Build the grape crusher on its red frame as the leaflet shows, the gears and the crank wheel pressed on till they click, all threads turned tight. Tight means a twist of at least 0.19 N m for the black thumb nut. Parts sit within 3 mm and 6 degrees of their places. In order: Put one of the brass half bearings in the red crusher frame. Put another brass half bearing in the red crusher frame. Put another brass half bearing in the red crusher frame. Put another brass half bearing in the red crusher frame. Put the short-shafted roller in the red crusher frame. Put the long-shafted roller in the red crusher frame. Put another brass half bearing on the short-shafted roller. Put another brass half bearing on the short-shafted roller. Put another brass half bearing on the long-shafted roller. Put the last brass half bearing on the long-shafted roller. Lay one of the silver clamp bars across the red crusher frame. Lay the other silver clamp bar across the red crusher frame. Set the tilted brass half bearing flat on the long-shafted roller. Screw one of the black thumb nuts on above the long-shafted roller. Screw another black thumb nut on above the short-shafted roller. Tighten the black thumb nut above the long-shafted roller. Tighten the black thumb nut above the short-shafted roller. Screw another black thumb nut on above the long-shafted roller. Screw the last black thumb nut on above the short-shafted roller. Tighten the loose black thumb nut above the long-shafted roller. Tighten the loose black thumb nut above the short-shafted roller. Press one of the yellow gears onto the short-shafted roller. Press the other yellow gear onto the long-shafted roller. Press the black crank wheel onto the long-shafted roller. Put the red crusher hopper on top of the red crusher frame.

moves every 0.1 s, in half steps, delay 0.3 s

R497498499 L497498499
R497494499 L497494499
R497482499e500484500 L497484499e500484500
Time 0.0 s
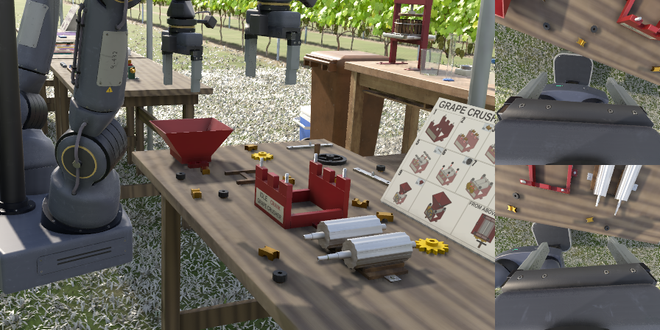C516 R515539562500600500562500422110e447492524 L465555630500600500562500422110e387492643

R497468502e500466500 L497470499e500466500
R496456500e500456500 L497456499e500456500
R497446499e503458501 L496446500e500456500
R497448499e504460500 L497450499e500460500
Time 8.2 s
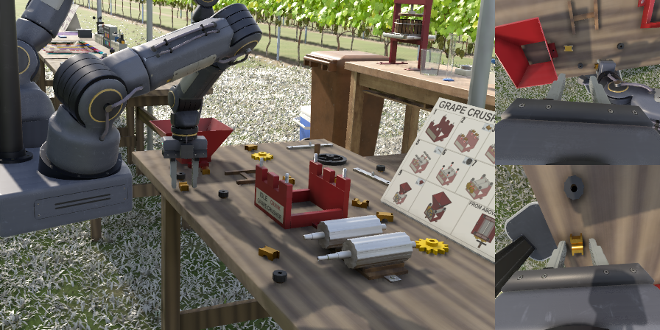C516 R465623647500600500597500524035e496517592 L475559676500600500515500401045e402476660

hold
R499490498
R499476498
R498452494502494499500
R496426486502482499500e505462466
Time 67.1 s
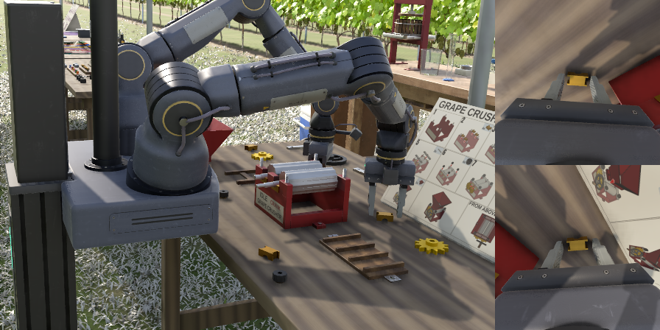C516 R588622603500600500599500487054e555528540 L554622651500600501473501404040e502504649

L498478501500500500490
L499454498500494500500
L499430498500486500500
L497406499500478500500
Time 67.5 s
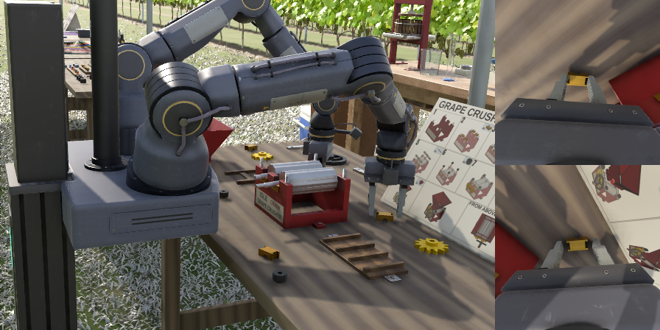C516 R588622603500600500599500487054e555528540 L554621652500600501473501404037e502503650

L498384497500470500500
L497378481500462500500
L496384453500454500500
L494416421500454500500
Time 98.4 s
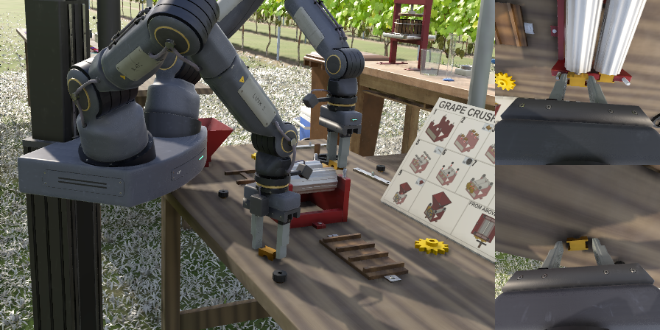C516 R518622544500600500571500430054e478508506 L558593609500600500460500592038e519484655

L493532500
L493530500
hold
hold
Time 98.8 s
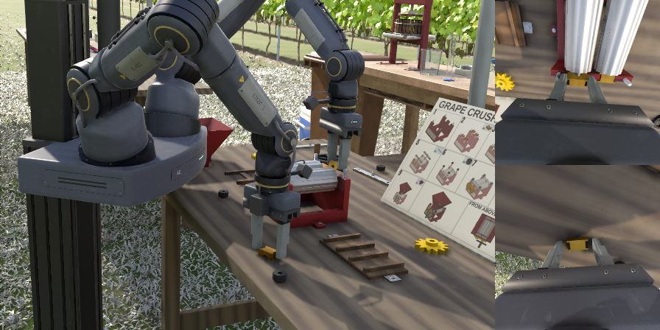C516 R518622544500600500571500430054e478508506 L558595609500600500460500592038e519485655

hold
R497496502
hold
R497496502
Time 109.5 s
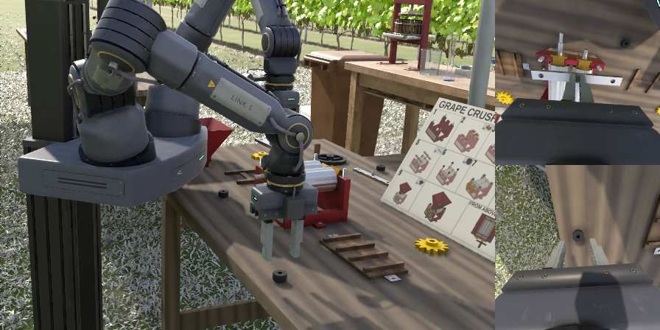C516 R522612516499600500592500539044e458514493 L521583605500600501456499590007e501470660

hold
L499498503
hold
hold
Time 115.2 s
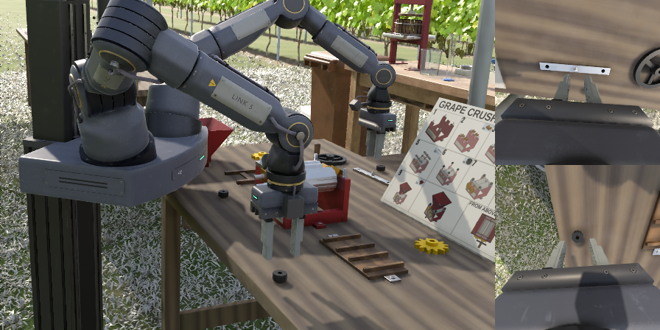C516 R522612517499600500592500539044e458513493 L596610689499600500455500589026e531508693

hold
hold
hold
L498498497
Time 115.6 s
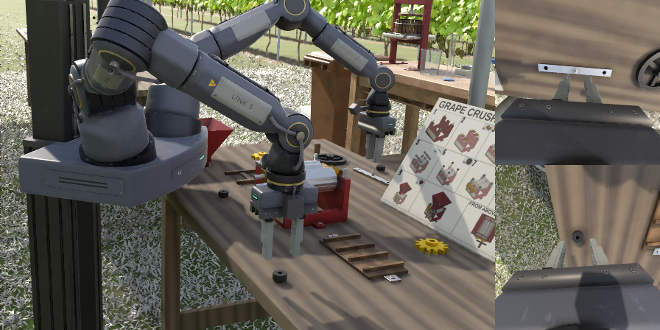C516 R522612517499600500592500539044e458514493 L596611689500600500455500589026e531509693

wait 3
L500508500
L499520498
L499534498
L501542497
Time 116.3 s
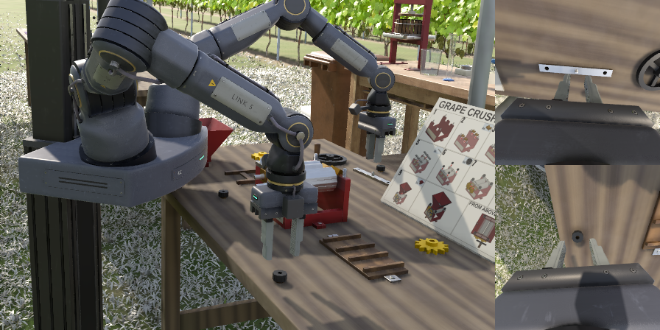C516 R522612517499600500592500539044e458514493 L596611688500600500455500589026e531509692

L500536500
L498524501
L498512501
hold
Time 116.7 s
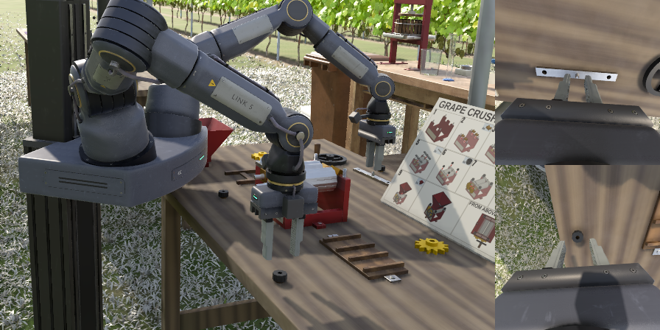C516 R522612517499600500592500539044e458514493 L597618688500600500455500589026e533514692

hold
L497498499
L497498499500500500474
hold
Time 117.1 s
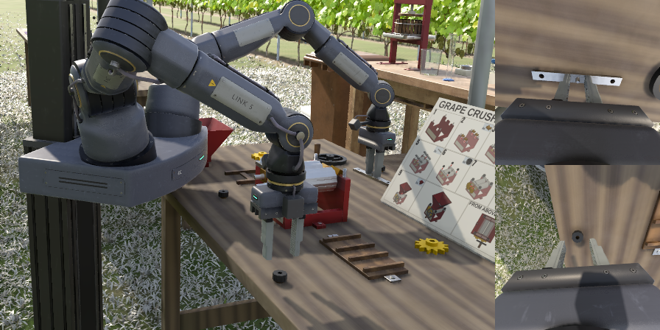C516 R522612517499600500592500539044e458514493 L597622688500600500455500589026e534516692

hold
hold
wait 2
L498496501
L498484501
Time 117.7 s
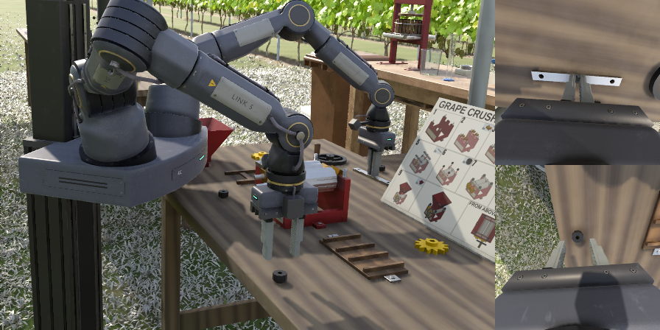C516 R522612517499600500592500539044e458514493 L597622688500600500455500589007e534516692

L497464499
L491440487
L481426470
L464426435500502500500
L445438407
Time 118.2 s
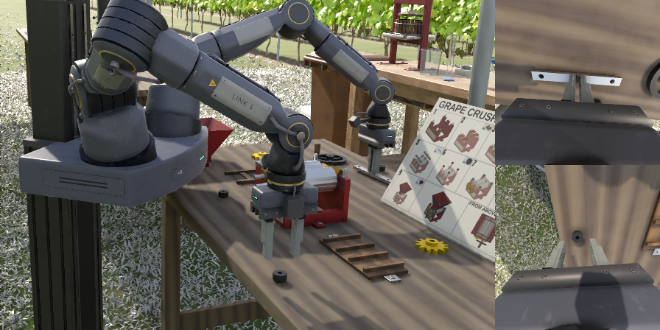C516 R522612517499600500592500539044e458514493 L597618688500600500455500589007e533513692

L433444388500502500500
L433450388500504500500e469438451
L432450387e471446450
L431450385498502501500e470454453
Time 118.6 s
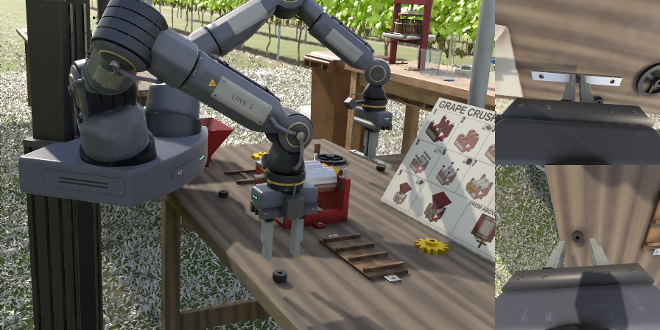C516 R522612517499600500592500539044e458514493 L589604675500600500456500590007e527499688

L431450385498502501500
L432452387
L433452388500502500500
L437458393500504500500
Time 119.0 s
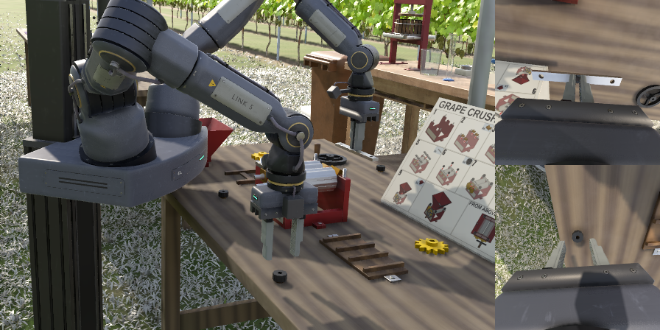C516 R522612517499600500592500539044e458514493 L575593650500600500458500591007e519486678

L447480410
L463506438
L478524466498502501500
L493528493
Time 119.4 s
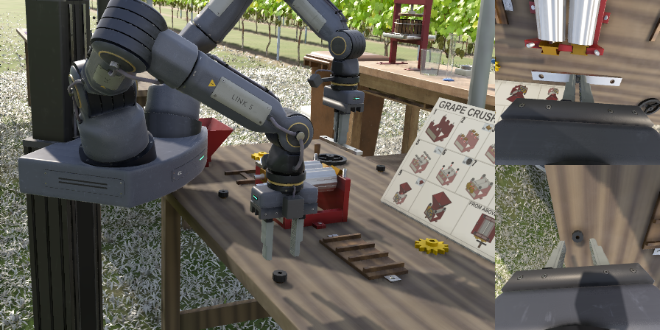C516 R522612517499600500592500539044e458514493 L560583625501600500459500591007e513479668

L498520504
hold
hold
L498498501
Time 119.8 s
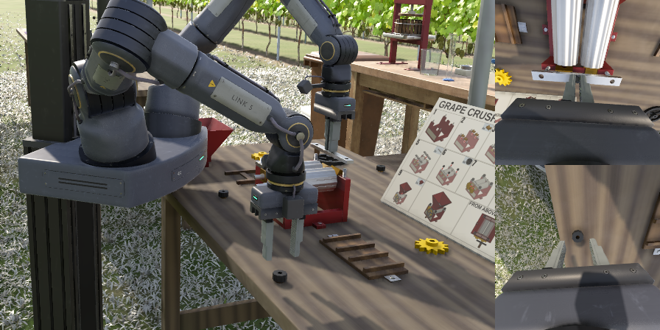C516 R522612517499600500592500539044e458514493 L555587616500600500460500592007e514480663

hold
hold
L499498503
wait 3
R499508503 L498500504
R499518503 L497504502502500499500
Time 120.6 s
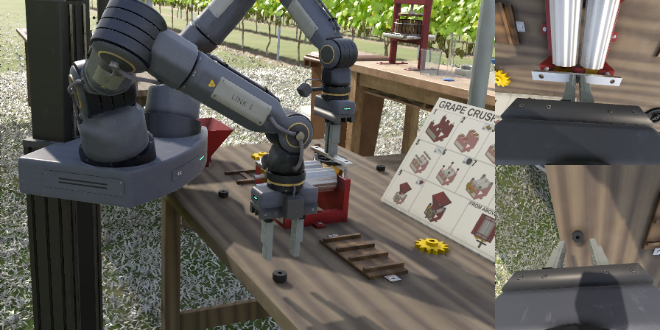C516 R522612517499600500592500539044e458514493 L555589617500600500460500592007e515480663

R498532501499500498500 L498506501
R500542500 L498506501
R499536503 L499506503
R498524501e506524494 L498506504
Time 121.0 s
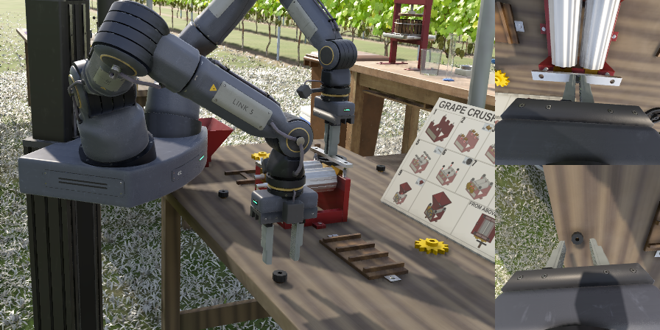C516 R522615517500600500592500539044e459515493 L555589617500600501460500592007e515481662

R498510501 L497510502
L497516502
L499518503
L499520503
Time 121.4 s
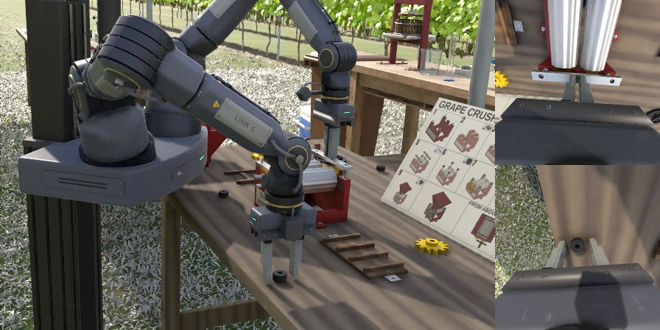C516 R522622517500600500592500539044e461520492 L555591617501600500460500592007e516481662

L499518503
L498520501
L498522501
hold
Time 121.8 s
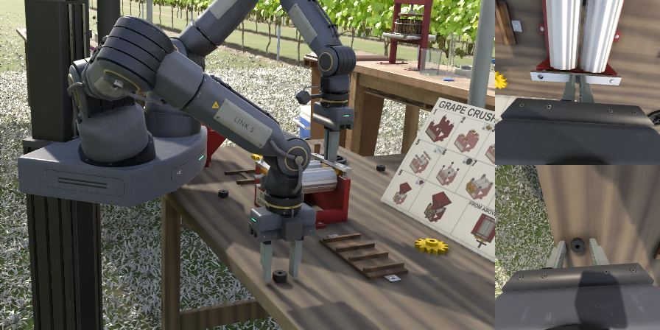C516 R522622517500600500592500539044e461521492 L555593617501600500461500592007e517482661

hold
hold
hold
R502498499
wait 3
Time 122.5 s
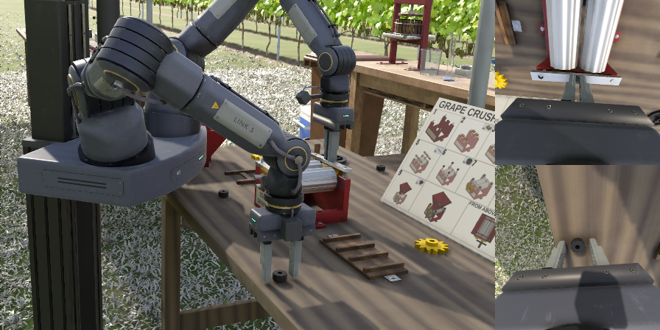C516 R522622517500600500592500539044e461521492 L555593617501600500461500592007e517482661

L498508501
L498494501
L498478501
L497466502
L497472502
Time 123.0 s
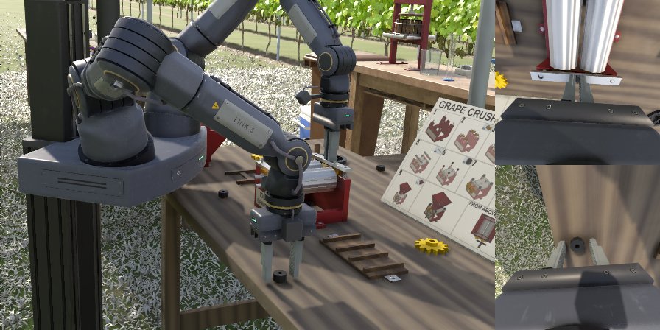C516 R522622517500600500592500539044e461521492 L555593617501600500460500592007e517482661

L497486502
hold
hold
hold
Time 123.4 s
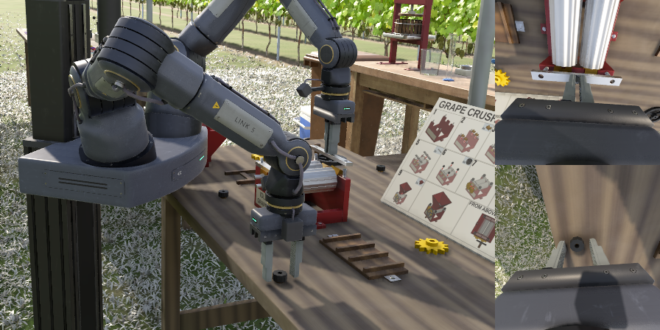C516 R522622517500600500592500539044e461520492 L555588617500600501460499592007e515480662

hold
hold
hold
hold
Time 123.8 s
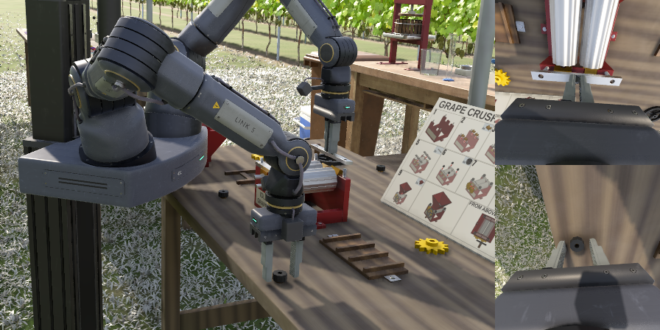C516 R522622517500600500592500539044e461520492 L555588617500600501460499592007e514480663

hold
hold
hold
hold
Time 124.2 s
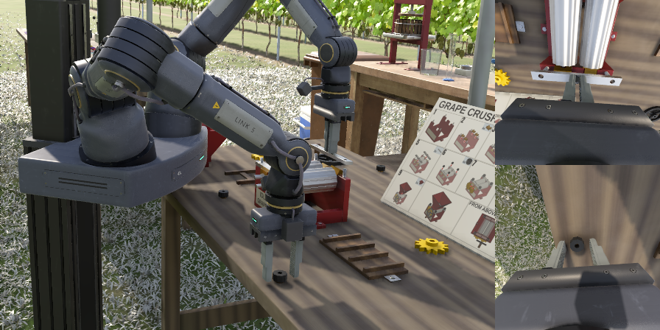C516 R522622517500600500592500539044e461521492 L555588617500600501460499592007e514480663

hold
L499502503502500492500
L498508501506500487500
L497506499505500490500
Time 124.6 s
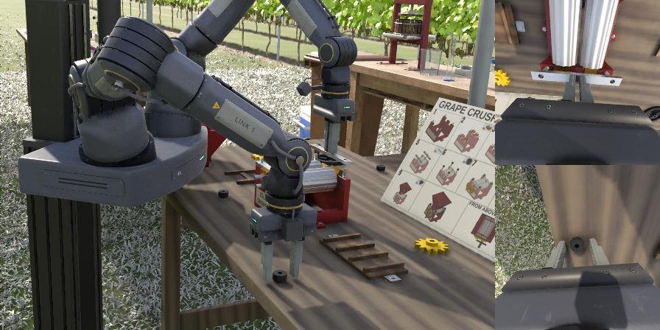C516 R522622517500600500592500539044e461521492 L555588617500600501460499592007e514480663

R498498501 L498504501
L498504504
L498506504
L499506503
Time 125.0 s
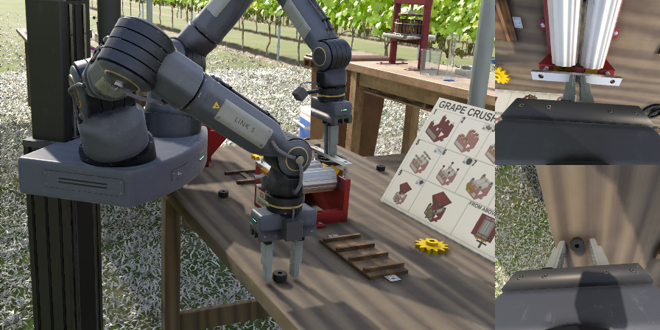C516 R522622517500600500592500539044e461521492 L555589616507600504460500592007e513479660

L499506503
L498508501
L498508501
hold
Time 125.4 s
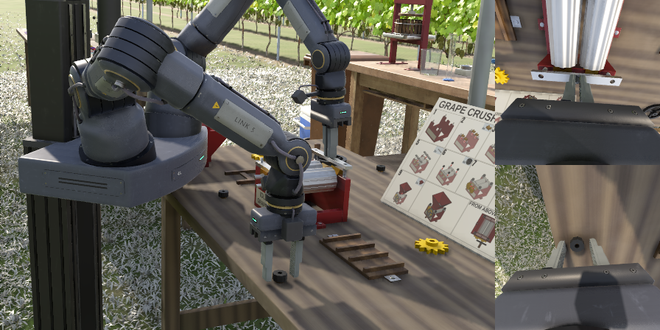C516 R522622517500600500592500539044e461520492 L555591617507600504460500592007e514479660

hold
hold
L499500503
L499504503
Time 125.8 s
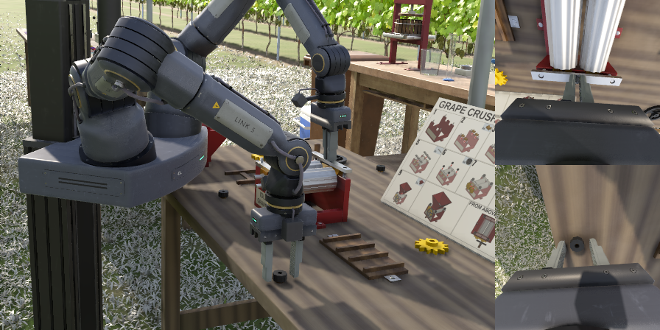C516 R522622517500600500592500539044e461520492 L555592617507600504460499592007e514480659

L499510503
L498516501
L499520503
L499522503
L499524503
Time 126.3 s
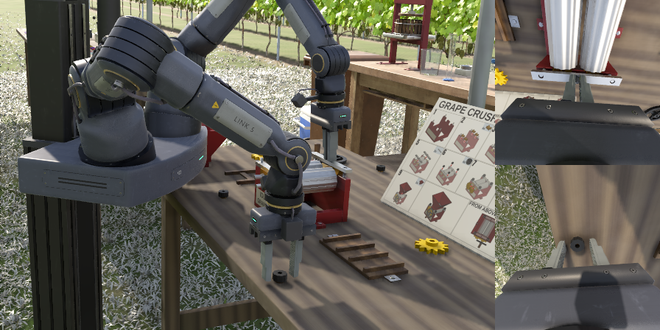C516 R522622517500600500592500539044e461520492 L555592617508600503460500592007e515480659

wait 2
L499510503
L499494503
L498480501
L497468502
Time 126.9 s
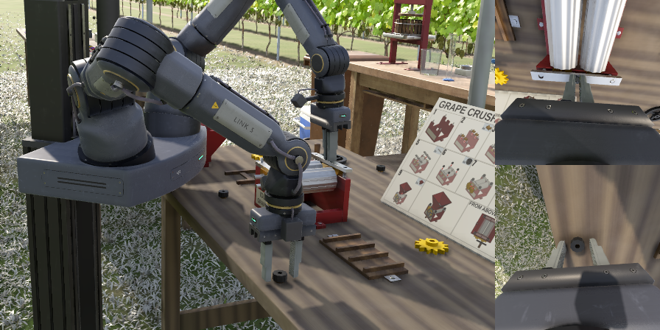C516 R522622517500600500592500539044e461521492 L555593617508600503460501592007e515480659

L498472504
L497486502
L498494501
hold
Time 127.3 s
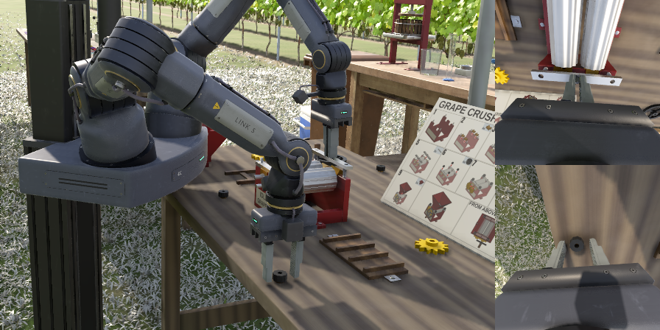C516 R522622517500600500592500539044e461521492 L555589616507600504460500592007e513479660

hold
hold
hold
hold
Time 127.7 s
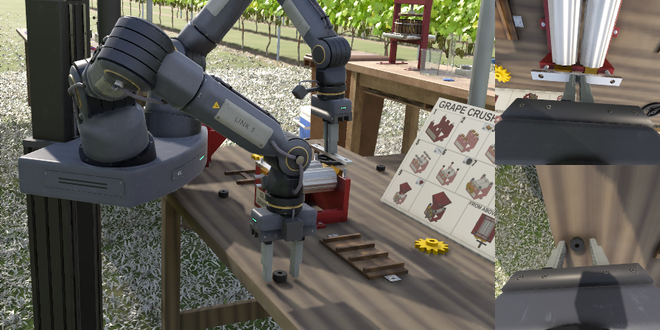C516 R522622517500600500592500539044e461520492 L555588617507600504460500592007e512478661

hold
hold
L498506501501500497500
L498512501
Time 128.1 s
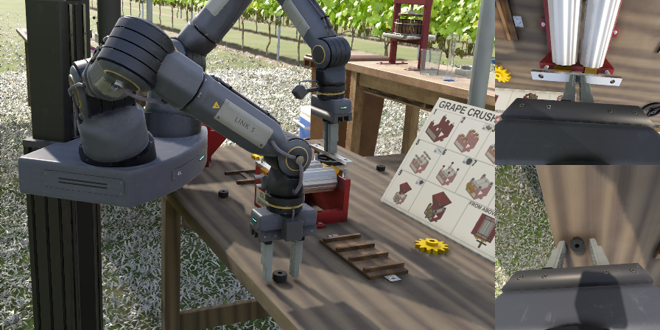C516 R522622517500600500592500539044e461520492 L555588617507600504460500592007e512478661

L498510501501500497500
L499506503
L499506503
L498508501
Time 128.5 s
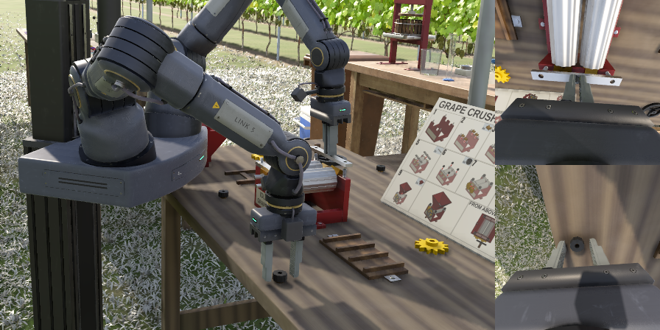C516 R522622517500600500592500539044e461520492 L555589617508600504460500592007e513479660

L498508501
L498506504
L497502502
hold
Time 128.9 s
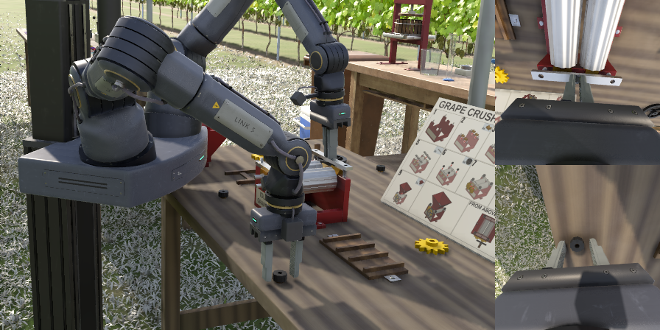C516 R522622517500600500592500539044e461520492 L555591617509600504460500592007e513479659

L498498501
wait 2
L498500501
L498504501
L499510503
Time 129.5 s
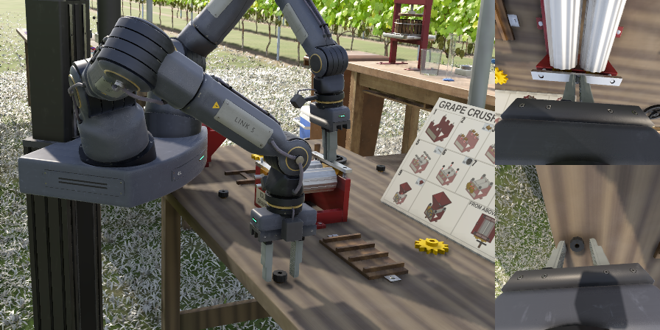C516 R522622517500600500592500539044e461520492 L555592617509600504460500592007e514480659

L499516503
L499520503
L499524503
hold
hold
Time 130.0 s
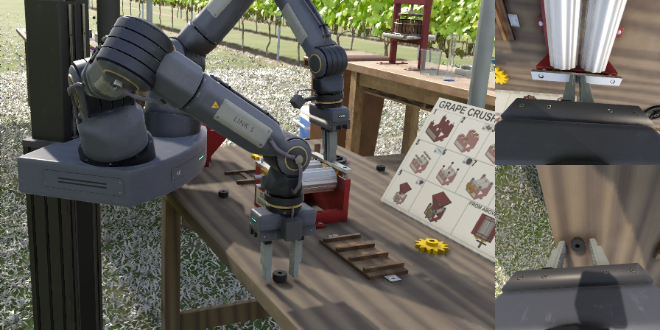C516 R522622517500600500592500539044e461521492 L555593617510599504460501592007e514480658

L499510503
L499496503e495498492
L499480503e489490498
L497468502
L498474504
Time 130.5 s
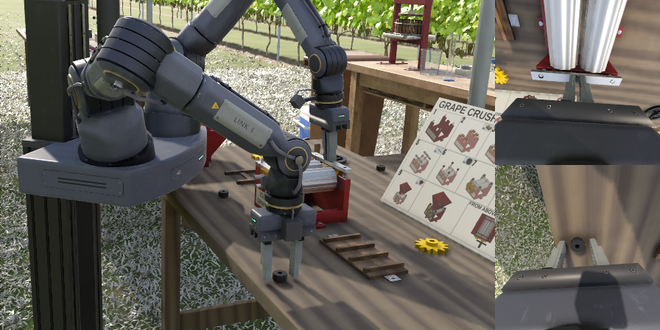C516 R522622517500600500592500539044e461521492 L555593617510599504460501592007e514480659

L498488504
L499494503
L498496501
hold
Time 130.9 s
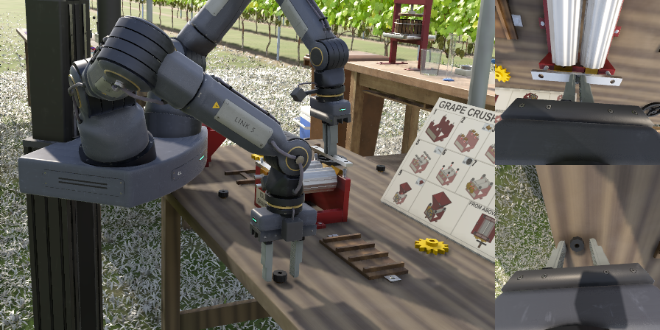C516 R522622517500600500592500539044e461520492 L555588617509599504461500592007e512478659

hold
R498482501 L498484501500496500500
R500464504498504501500 L498470504500488500500
R504442514498516504500 L496464517496470500500
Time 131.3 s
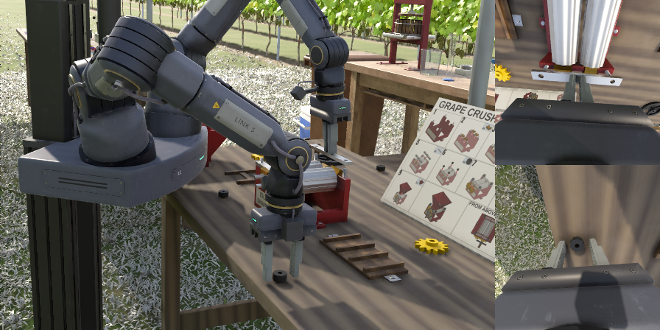C516 R522622517500600500592500539044e461520492 L555588617509600504460500592007e511478659

R509424530497528507500 L496472535494452502500
R523416559495538508500e533458533 L494498565492436503500
R536418586495544508500e554464544 L491528591493426504500
R543418601493546507500e566466555 L493546604493422504500
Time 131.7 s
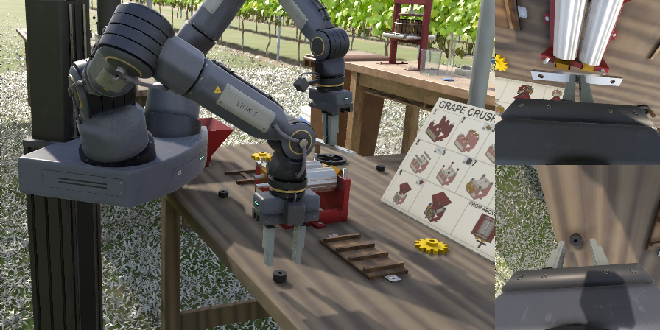C516 R523613519498600499595502531044e461516493 L555582619508600504446501584007e509475661

R542418604491548508500e568468561 L493548604493424504500
R542422604491548508500e569476567 L491542591496434505500
R542424604491546508500e570480572 L492534574498446504500
R545432609490548506500e574488583 L492526555499460503500
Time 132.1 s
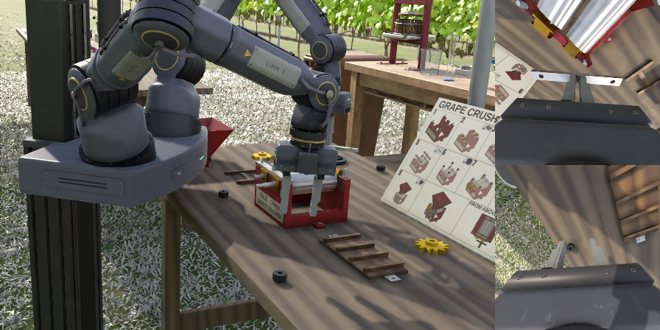C516 R531595537492600496600508499044e471506503 L554589638503600502410502543007e507474668

R548444612488550508500e577498591 L495514534499476503500
R549466618487550506500e580510603 L496506517
R551486621486548504500e578524611 L499500506500498500500
R552504623486548504500e576538623
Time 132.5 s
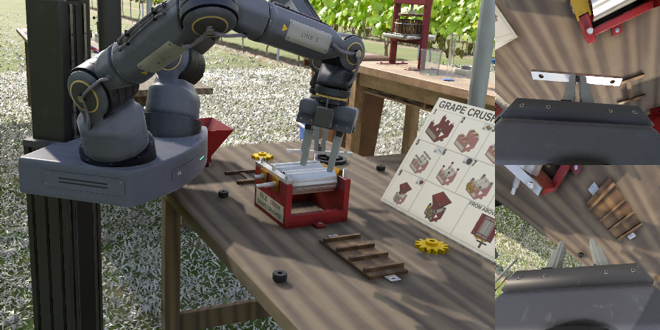C516 R541580560484598493592512463044e486501519 L553596652500600500400500507007e508475672

R549516618486546504500e567548628
R547520615485544502500e556558633
R544520607485542502500
R534528587487538501500
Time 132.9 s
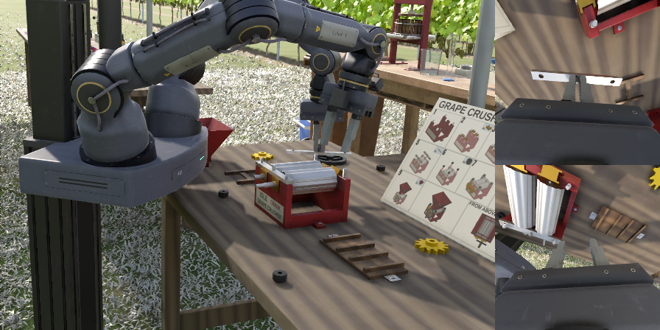C516 R553578586476597490572510431044e503506543 L553597654500600500400500505007e509476673

R523538566487534501500
R508540535491524501500
R494536509494512499500
R491522494499504498500
